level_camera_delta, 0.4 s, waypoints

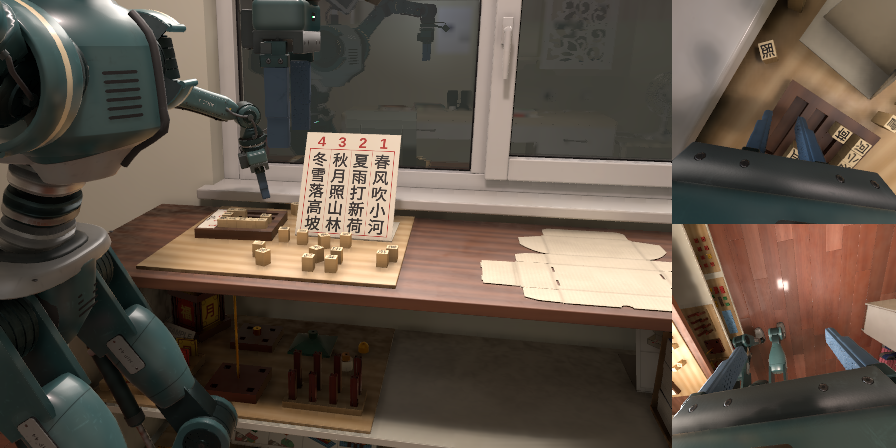R -46 86 643, 0 100 0, -12 0 -99, 110. L -187 387 1605, 18 98 13, 21 9 -97, 33. Base. Camera 478, 0 28 96, 100 0 0

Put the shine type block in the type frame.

R500500500 L566507554507455466500 B500500500
